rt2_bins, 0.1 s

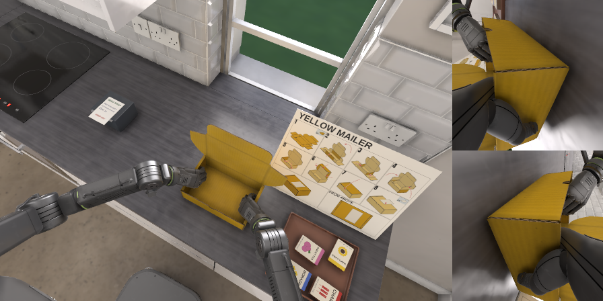R 548 -210 35, 68 -11 -73, 10 99 -5, 5, tips 10 30 104, 17 47 104, 4 48 104, -10 48 102, -23 48 92. L 559 12 36, 69 8 -72, -4 100 6, 5, tips 11 -31 103, 17 -48 104, 3 -48 105, -10 -49 102, -23 -49 91. Base. Camera 263 -199 844, 47 17 -87, 43 -90 5

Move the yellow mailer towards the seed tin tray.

0 127 115 126 128 128 128 254 127 128 128 128 128 128 128 128 128 128 128 128 128 128 128 128 115 127 128 128 128 253 128 128 128 128 128 128 128 128 128 128 128 128 128 128 128 128 128 128
